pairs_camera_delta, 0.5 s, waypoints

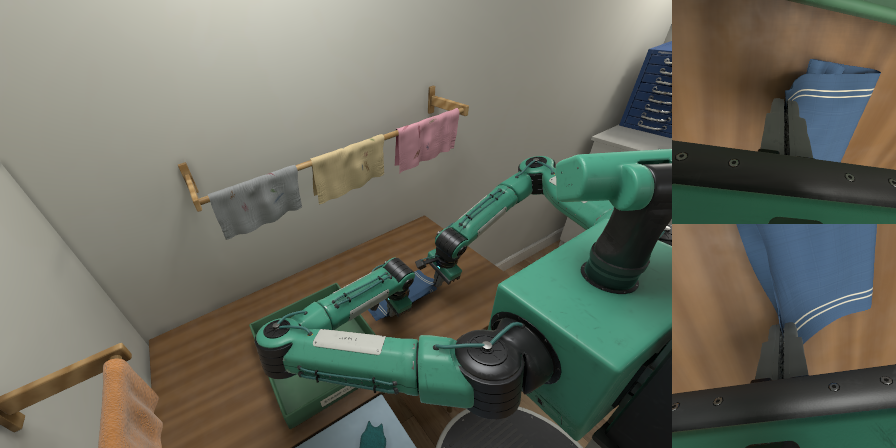R 348 199 1143, 3 69 73, -48 -63 61, 2. L 178 280 1070, 4 68 73, -48 -63 61, 2. Base. Camera 1730, -13 -79 -60

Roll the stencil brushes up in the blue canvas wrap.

R: position x=-12 y=-33 z=-7 rotation rx=+5.4 ry=-2.3 rz=+1.9 grip=+1 | L: position x=-13 y=-34 z=-5 rotation rx=+4.9 ry=-2.0 rz=+1.6 grip=+1 | base forward=+0 left=+0 turn_left=+0.0
